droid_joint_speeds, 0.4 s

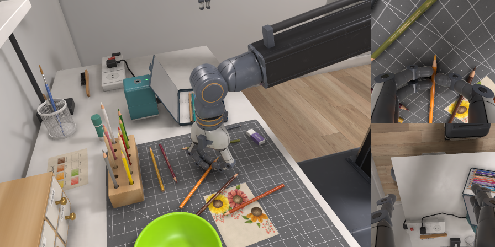R joints 24 102 151 0 -102 -114, 561 -398 265, 0 0 -100, 0 100 0, 126, tips 0 -75 146, 12 74 147, -12 74 147. L joints -2 78 238 0 -78 -45, 692 144 7, -1 -1 -100, -68 73 0, 2, tips 0 11 128, 12 -8 130, -12 -8 130. Torso joints 642. Camera 824 594 532, -13 -77 -63, -97 23 -8

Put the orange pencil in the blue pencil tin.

[0.00, 0.00, 0.000, 0.00, 0.00, 0.00, 0.00, 0.000, 0.000, 0.000, 0.000, 0.000, 0.000, 0.000, 0.000, 0.000, 0.00, 0.11, -0.012, 0.00, -0.11, 0.00, 1.00, 0.000, -0.006, 0.000, 0.000, 0.006, -0.004, 0.000, 0.006, -0.003, 0.000]
